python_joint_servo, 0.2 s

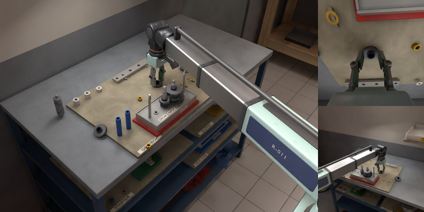R joints 17 90 185 185 0 -90 -18, 844 -238 38, 0 0 -100, -2 100 0, 39. Torso joints 614. Base. Camera 125 540 826, 50 -55 -66, -73 -68 1
arm.servo_j([0.292, 1.573, 0.185, 0.185, 0.003, -1.574, -0.312])
arm.gripper.move(0.039)
torso.move(0.614)
base.move(0.000, 0.000, 0.000)

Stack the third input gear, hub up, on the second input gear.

arm.gripper.move(0.012)
